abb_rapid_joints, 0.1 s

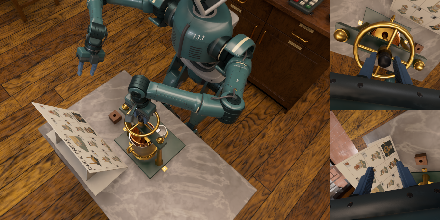R joints 91 58 -81 115 -111 82 159, 511 -242 269, 49 -1 -87, -85 20 -49, 50. L joints 107 29 -93 86 -76 96 67, 495 122 310, 0 -1 -100, 17 -99 1, 38. Torso joints 398. Base. Camera 782 502 1178, -38 -34 -86, -72 70 4
T_ROB_R: MoveAbsJ [90.7,57.5,-81.3,114.9,-110.9,82.4,159.0], vmax, fine, tool0;
T_ROB_R: g_MoveTo 50.4;
T_ROB_L: MoveAbsJ [106.6,29.3,-92.6,86.4,-75.8,96.1,67.4], vmax, fine, tool0;
T_ROB_L: g_MoveTo 38.0;
Set_torso [397.8];
Set_base [0.0,0.0,0.0];

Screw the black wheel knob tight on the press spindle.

T_ROB_L: MoveAbsJ [107.0,29.3,-93.2,86.5,-75.5,95.7,79.9], vmax, fine, tool0;
T_ROB_L: g_MoveTo 23.0;
Set_base [-0.1,0.0,0.0];
